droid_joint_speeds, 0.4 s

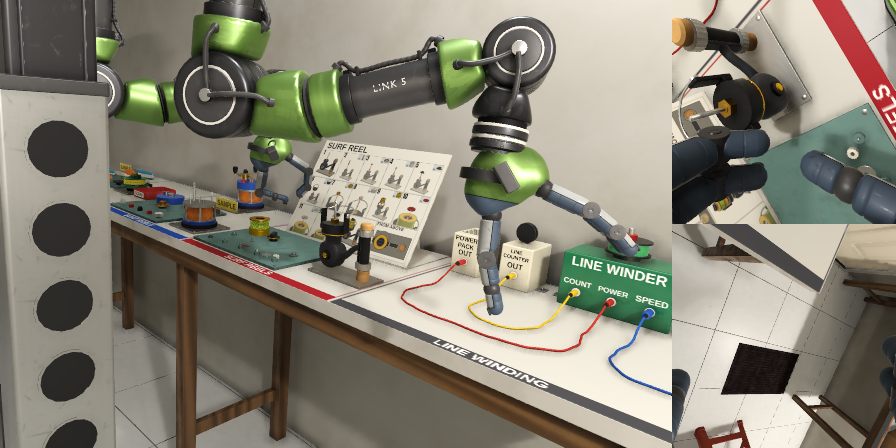R joints 61 -12 118 -8 -111 -2, 235 -555 185, 19 -55 -82, 46 -68 56, 126, tips 0 -75 146, 12 74 147, -12 74 147. L joints -23 -9 111 -4 -113 -19, 411 66 150, 36 -31 -88, -66 58 -48, 19, tips 0 19 129, 12 -17 131, -12 -17 130. Torso joints 789. Base. Camera -327 -747 338, 72 67 -21, 69 -72 7

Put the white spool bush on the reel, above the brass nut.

[0.00, 0.00, 0.00, 0.00, 0.00, 0.00, 0.00, 0.000, 0.000, 0.000, 0.000, 0.000, 0.000, 0.000, 0.000, 0.000, -0.04, 0.02, -0.07, 0.29, 0.00, 1.33, 0.85, 0.000, 0.000, 0.000, 0.000, 0.000, 0.000, 0.000, 0.000, 0.000, 0.000, 0.000, 0.000, 0.000]
